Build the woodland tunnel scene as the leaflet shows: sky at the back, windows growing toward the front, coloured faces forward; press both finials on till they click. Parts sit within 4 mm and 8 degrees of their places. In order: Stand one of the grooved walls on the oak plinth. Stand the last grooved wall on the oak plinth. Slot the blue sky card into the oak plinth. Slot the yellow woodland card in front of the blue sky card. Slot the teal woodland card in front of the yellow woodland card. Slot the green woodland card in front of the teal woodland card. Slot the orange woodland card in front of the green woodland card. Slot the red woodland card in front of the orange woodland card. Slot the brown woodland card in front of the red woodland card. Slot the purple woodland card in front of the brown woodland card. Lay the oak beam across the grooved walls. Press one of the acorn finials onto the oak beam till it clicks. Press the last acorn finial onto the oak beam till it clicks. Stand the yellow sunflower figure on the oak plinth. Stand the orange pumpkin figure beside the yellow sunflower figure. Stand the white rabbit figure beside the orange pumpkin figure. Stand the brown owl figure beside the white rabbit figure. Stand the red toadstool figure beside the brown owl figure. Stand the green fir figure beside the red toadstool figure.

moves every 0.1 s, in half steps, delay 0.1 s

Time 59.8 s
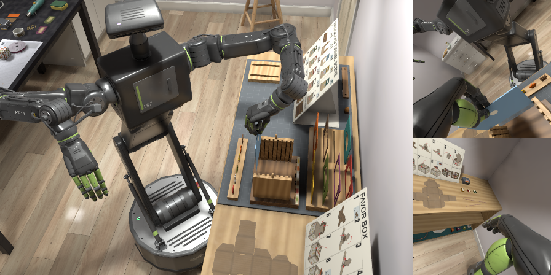C547 R405736433499600500555500416096t515488623i521606624m504606625r487607622l472604602e323703483 L527761497498599487599499483000t515459624i523446626m507446625r490458559l478460554e555720569

L500510503
L499512504
L499508504
L500504507
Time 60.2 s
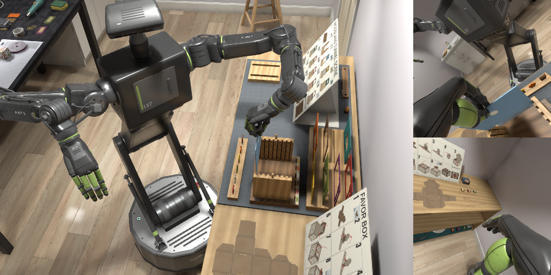C547 R405736433499600500555500416096t515488623i521606624m504606625r487607622l472604602e323703483 L527763497498599487599500483000t515459624i523446626m507446625r490458559l478460554e555721569

L501502508
L501502506
L500506503
L499510502
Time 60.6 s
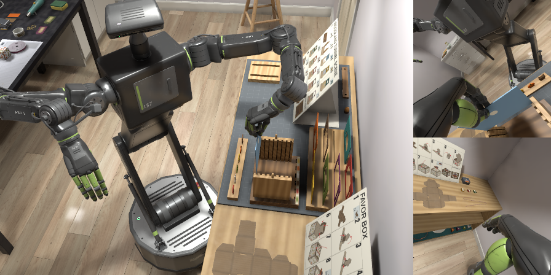C547 R405736433499600500555500416096t515488623i521606624m504606625r487607622l472604602e323703483 L527765498498599487599499483000t515459624i523446626m507446625r490458559l478460554e555722570

L499512502
hold
hold
L499498502
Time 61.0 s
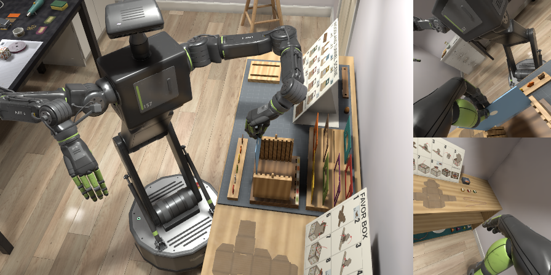C547 R405736433499600500555500416096t515488623i521606624m504606625r487607622l472604602e323703483 L527766498498599487599500483000t515459624i523446626m507446625r490458559l478460554e556723570

hold
L500500500
L502512497506500499500
L505528494508500499500
L504540491508500499500e497504478
